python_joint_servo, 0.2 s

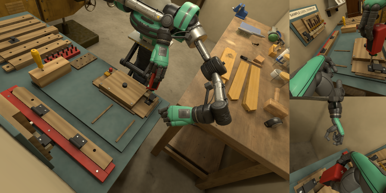R joints 115 -12 -92 84 72 -72 72, 395 264 1052, 3 0 -100, 87 50 2, 36, tips 14 20 124, 23 71 125, 6 72 126, -10 43 56, -22 41 51. L joints 64 59 -35 61 107 -99 -49, 504 403 989, -28 -23 -93, -57 82 -3, 12, tips 18 -28 107, 18 -66 108, 7 -44 74, -10 -40 66, -21 -39 59. Torso joints 250. Base. Camera 907 410 1515, -61 -20 -77, -54 82 21
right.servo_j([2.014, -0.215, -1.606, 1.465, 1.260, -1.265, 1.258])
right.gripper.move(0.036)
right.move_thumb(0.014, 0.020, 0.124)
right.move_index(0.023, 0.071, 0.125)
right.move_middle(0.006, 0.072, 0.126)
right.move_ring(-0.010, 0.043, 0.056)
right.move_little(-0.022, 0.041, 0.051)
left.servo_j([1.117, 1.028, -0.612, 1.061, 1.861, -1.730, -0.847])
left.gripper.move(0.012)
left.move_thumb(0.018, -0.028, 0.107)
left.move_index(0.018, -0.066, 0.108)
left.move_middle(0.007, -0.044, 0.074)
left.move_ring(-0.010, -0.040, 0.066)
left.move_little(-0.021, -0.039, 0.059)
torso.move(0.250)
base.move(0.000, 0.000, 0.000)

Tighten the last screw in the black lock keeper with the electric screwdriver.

right.servo_j([2.015, -0.214, -1.604, 1.466, 1.262, -1.267, 1.256])
right.gripper.move(0.021)
right.move_thumb(0.016, 0.050, 0.116)
right.move_index(0.022, 0.057, 0.122)
right.move_middle(0.005, 0.056, 0.120)
right.move_ring(-0.011, 0.042, 0.056)
right.move_little(-0.021, 0.041, 0.051)
left.servo_j([1.116, 1.029, -0.611, 1.063, 1.862, -1.729, -0.846])
left.move_index(0.018, -0.065, 0.108)
left.move_little(-0.022, -0.039, 0.058)
